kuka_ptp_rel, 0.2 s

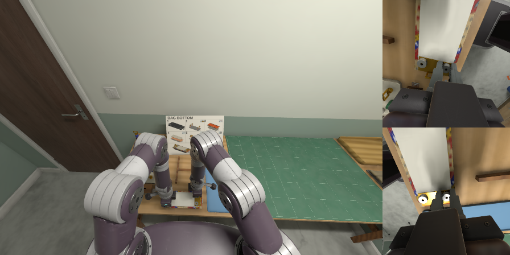R joints -31 58 14 107 -43 1 -19, 353 -17 42, 1 0 -100, 100 6 1, 18. L joints -12 31 58 97 1 -6 -76, 302 139 43, 0 0 -100, -100 -5 0, 18. Torso joints 813. Base. Camera 25 3 894, 72 2 -69, 3 -100 0

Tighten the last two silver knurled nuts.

R: PTP_REL {A1 -0.01, A2 -0.20, A3 0.29, A4 -0.07, A5 11.87, A6 -0.24, A7 11.25}
R: GRIP(9.9)
L: PTP_REL {A1 0.09, A2 -0.20, A3 0.30, A4 -0.15, A5 -0.49, A6 0.05, A7 -22.33}
L: GRIP(9.4)
